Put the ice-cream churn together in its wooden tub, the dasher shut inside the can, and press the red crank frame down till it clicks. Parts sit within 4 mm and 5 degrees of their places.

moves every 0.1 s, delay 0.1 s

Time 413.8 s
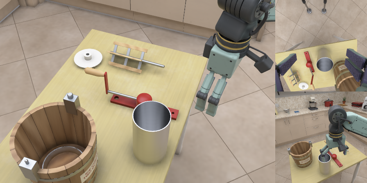C548 R544632367500600500446500416120e607614415

hold
R500497500
R500490500e500491500
R500482500e500482500
R500475500e500476500
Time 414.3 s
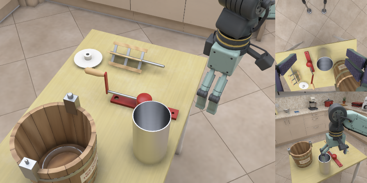C548 R544629367500600500446500416120e606613415

R500473500e500475499
R500475500e500476499
R500480500e500479501
R500489500e501485502
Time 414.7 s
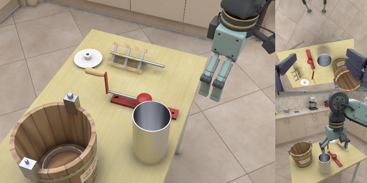C548 R544619367500600500446500416119e606603415

hold
hold
hold
hold
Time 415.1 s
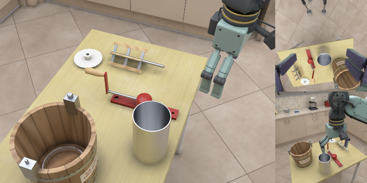C548 R544617367500600500446500416120e607599415

hold
B504499500
B513497500
B527493500
B540489500
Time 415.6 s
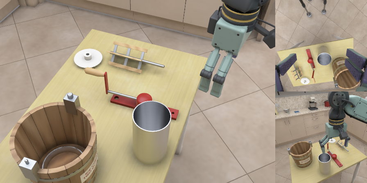C548 R543617368500600501446500416120e605599417

B551486500
B559485500
B563484500
B564484500
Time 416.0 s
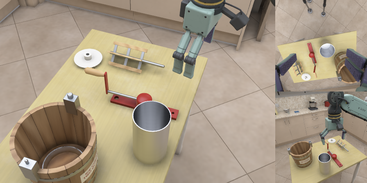C548 R529617383500600500446500416119e592599431

B562484500
B555486500
B546488500
B535491500
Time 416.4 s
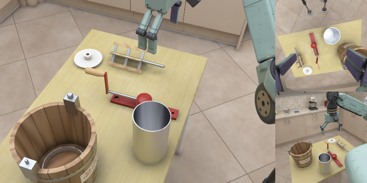C548 R511617402500600500446500416119e574599450

B522494500
hold
hold
hold
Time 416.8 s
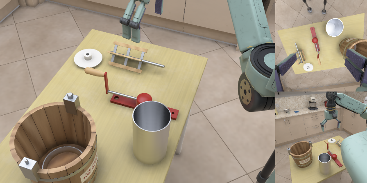C548 R504617410500600500446500416120e566599458

hold
hold
hold
hold
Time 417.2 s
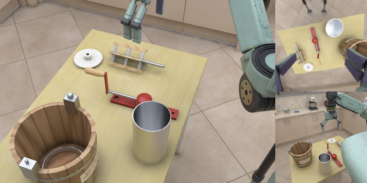C548 R504617410500600500446500416119e567599458

R501509494500502500500
R502520487500505500500
R503529481500510500500
R503534478500515500500e499505503
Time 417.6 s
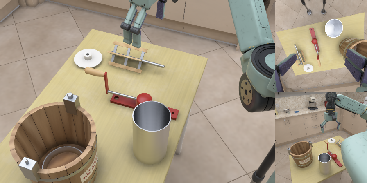C548 R505621407500600500444500417119e567600458

R504538476500518500500e492510505
R504538475499519500500e484517507
R504539475499519500500e485515506
R503538475499518500500e482515504
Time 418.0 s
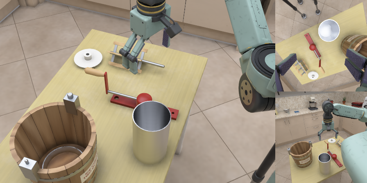C548 R506636398500600501426501433120e564603460

R503537475499519500500e478518504
R503537476499518500500e478517502
R504538479500516500500e481514501
R504536481500513500500e479518502
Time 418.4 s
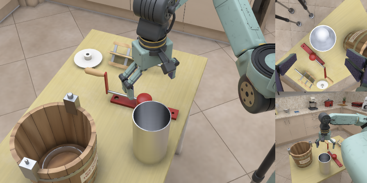C548 R507651388500600500411501455119e556609461

R502532488499507501500e484519503
R500526495e492515504
R500516499
R500505499500500500500
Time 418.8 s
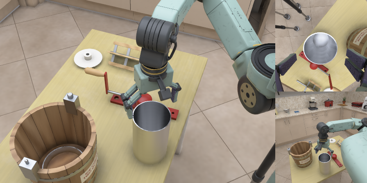C548 R508665382500600500406500466119e550616462

R500500500
hold
R500501500
R501511500
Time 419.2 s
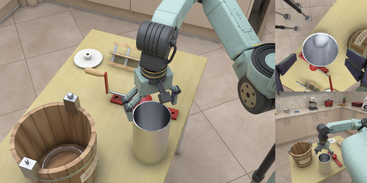C548 R508666382500600500406500466119e549616462

R501523500
R501531500
R501533500
R501528500
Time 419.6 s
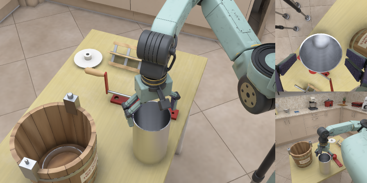C548 R508674382500600500406500466120e548619463

R500521500
R500510500
R500504500
hold
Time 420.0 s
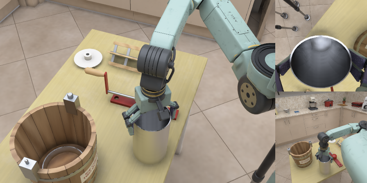C548 R509683382500600500406500466120e547623464

hold
R500500500500500500477
hold
hold
hold
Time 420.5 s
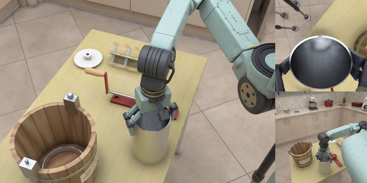C548 R509683382500600500406500466112e547623464

hold
hold
hold
hold
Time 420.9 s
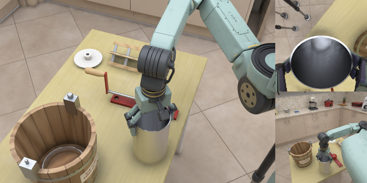C548 R509683382500600500406500466109e547623464

R499493500
R499482500
R495467498500501501500
R490454496500502502500
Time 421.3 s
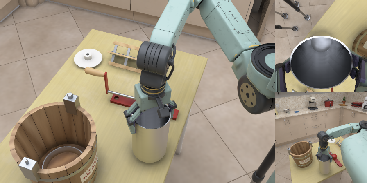C548 R508679382500600500406500466108e548622464

R484447495500503503500
R481444494500504503500
R479445493500504504500e489483485
R479446493500505505500e484490485
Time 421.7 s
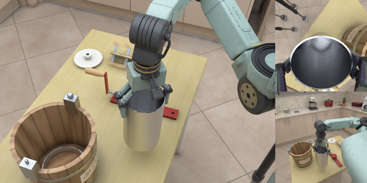C548 R502658380497600500404497471108e547613459

R479447494500505505500
R479448494500505504500
R475449492500505504500
R469452489500505505500
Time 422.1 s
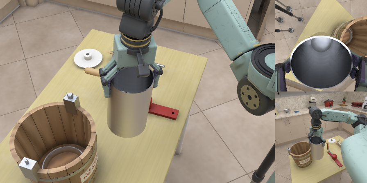C548 R493636378491600501403492477108e542606452

R462463488500505505500e475491474
R455474486499505506500e469499473
R448486484499505505500
R446496483500505505500
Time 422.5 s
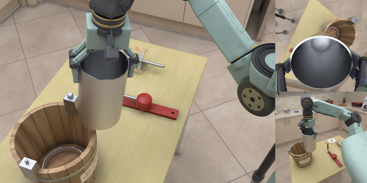C548 R476622373485599501402485485108e533601441

R446502482500504505500e470506470
R446507483499504505500e467515472
R455513486499503504500e473516478
R470517490
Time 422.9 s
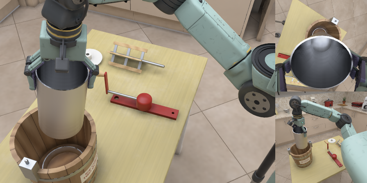C548 R455624366480598501402480491108e520603428

R485514494
R494507498
hold
hold
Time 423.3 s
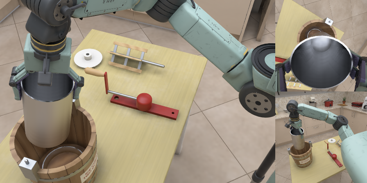C548 R449629364479598502403479491108e516606425

hold
R500499500
R500501500
R498511500500500498500
R495524501500500494500
R491538501499500490500
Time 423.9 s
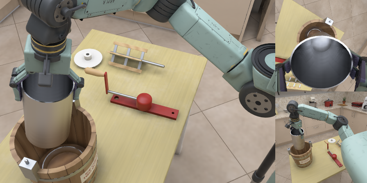C548 R448630364479598502402480491108e515607425

R489546500499500489500
R490550500500500490500
R493551500500500492500
R496552500500500495500
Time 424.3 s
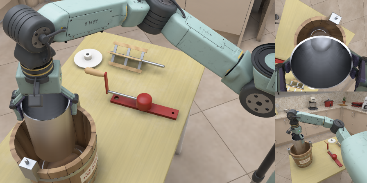C548 R444648364494600501401494491108e509616423

R498549501500500498500
R500543501
R500536500
R500526499
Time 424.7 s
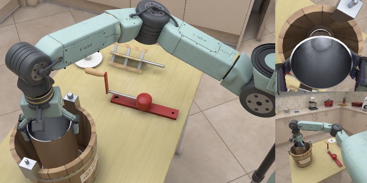C548 R443669364499600501400499491108e507626426

R500516500
R501511501
R501511500
hold
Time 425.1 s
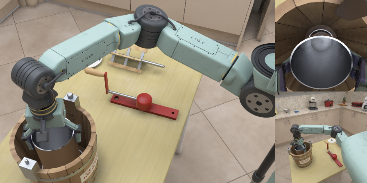C548 R443678364499600501400499491108e506631427

R500501500
hold
hold
R500502500500500499511
R500501500
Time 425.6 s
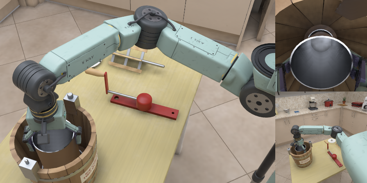C548 R443680364499600501400499491108e506632428

hold
R500498500
R500497500
R500495500
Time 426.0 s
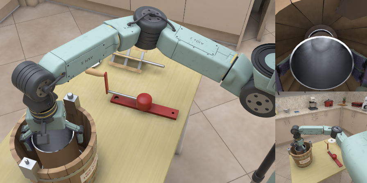C548 R443680364500600501400500491120e506632427

R500487500500500501500
R500477501
R504465506
R510459513500499501500
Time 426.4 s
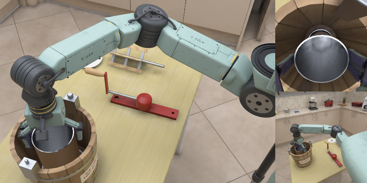C548 R443675364499600501400499491120e506629427

R519463525501496502500
R527473536502492502500
R532483543502489503500
R534487546502487504500
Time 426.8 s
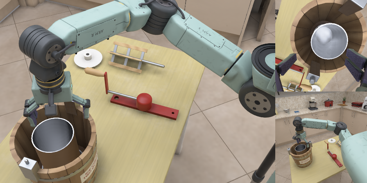C548 R450660373496600502401497486120e513622435

R535491546503486504500
R535494546504485503500e539508540
R534498546504486503500e545502537
R534501547504486503500e553497535
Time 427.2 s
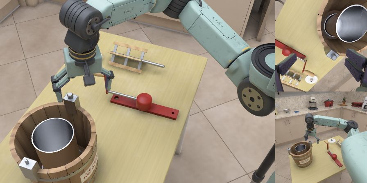C548 R464656391489599504406491467120e529622452

R534504546504486503500e554502532
R534508546504486503500e554511530
R533513545505486504500e560507526
R533517544505486504500e562510522
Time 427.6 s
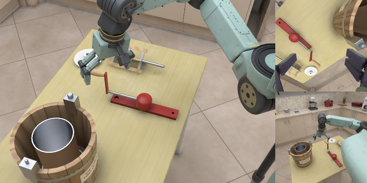C548 R478657410482598507415488448120e551624466

R533521543505486503500
R532524542505487503500
R530525541506487503500
R530525541506487503500
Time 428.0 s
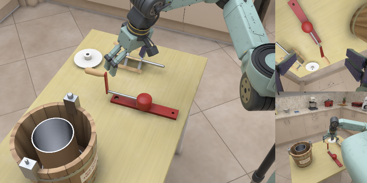C548 R492666428475596509428488432120e576632474

R530525541506487502500
R531525542507487503500
R531524540507487503500
R531525540507487503500
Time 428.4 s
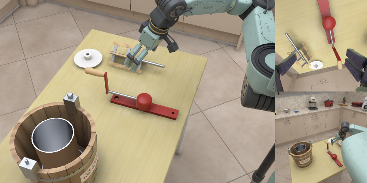C548 R504676445468594512443491418120e601647475

R531525541507488502500
R530525540506489502500
R528526539505492502500
R524525534504495501500
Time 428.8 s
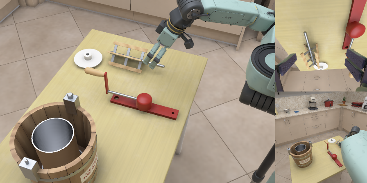C548 R517686461462592514459497409120e624662467

R514525522
R505524512501499500500e507516491
R499515504e499511497
R499506501
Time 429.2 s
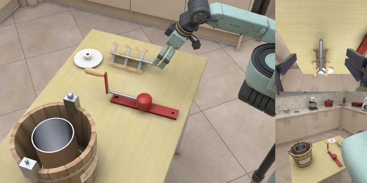C548 R523697471460591515463500407120e633671459

hold
hold
R498509501500500500460
R496519501500500500460
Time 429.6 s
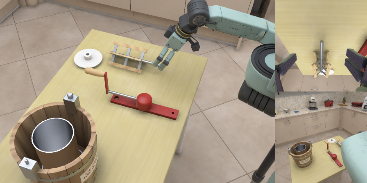C548 R523698472460591515463500407120e633672459

R494528501500500500460
R494528502500500500460
R495524502500500500460
R496518502500500500460
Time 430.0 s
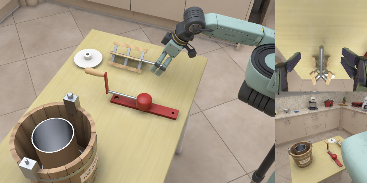C548 R521708472460591515464500407099e632677458

R498509501501500500460
R499503500500500500468
hold
hold
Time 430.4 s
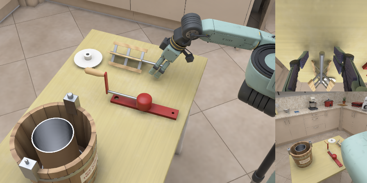C548 R520713473460591515464500407063e632679458

hold
R500500500500500500460
R500500500500500500460e499503499
R500500500500500500460
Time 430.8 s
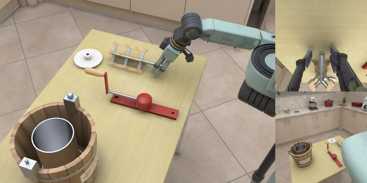C548 R520713473461591515464500407046e632679458

R500500500500500500461
hold
hold
hold
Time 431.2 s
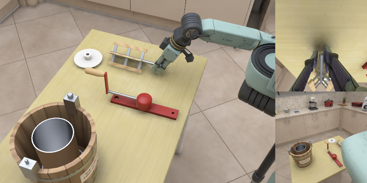C548 R520713473460591515464500407013e632680457

hold
hold
hold
R500497500
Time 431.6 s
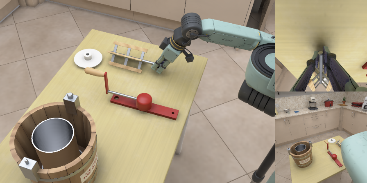C548 R520713473460591515464500407010e632679457

R500487499
R497475496500501501500
R490464487498503502500
R483457477496505503500e481485517
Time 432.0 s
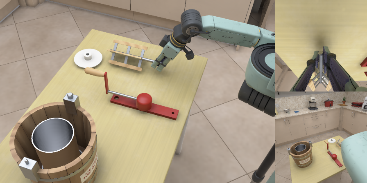C548 R520708472461591515463500407010e631676459

R479456470492509505500
R478458468489513507500
R476457467486516509500
R476458468484517509500
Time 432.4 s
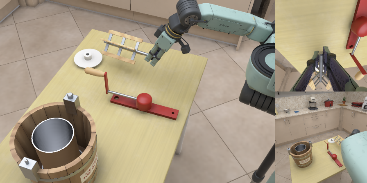C548 R512691461458590511452488413010e621669467

R476458467482518509500
R477458467482519508500
R477458467482518508500
R476458467482517508500
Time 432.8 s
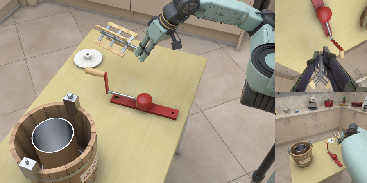C548 R502674448450587502434464434010e609662472

R476459468482517507500
R476457467481517506500
R477457467480517506500
R477457467480517506500
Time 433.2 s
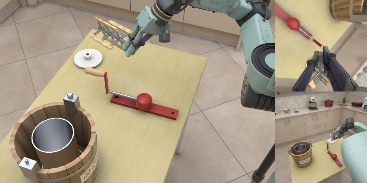C548 R493657435443582494425445464010e596652476

R477457467480516505500
R476457466480516505500
R477459467480515504500
R477459468479515503500
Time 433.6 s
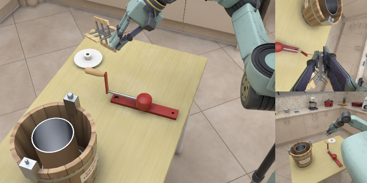C548 R483639421436575485424435501010e584641476

R477458468479514503500
R477457467478514503500
R478458468479514503500
R477458468478514502500
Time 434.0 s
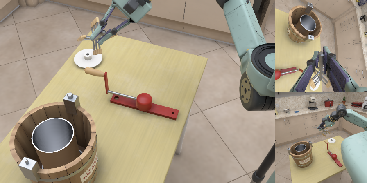C548 R473622407430568477429439536010e573629473

R475460465478513501500e472476486
R473464462477512501500
R471470459477512501500
R470477457476511500500
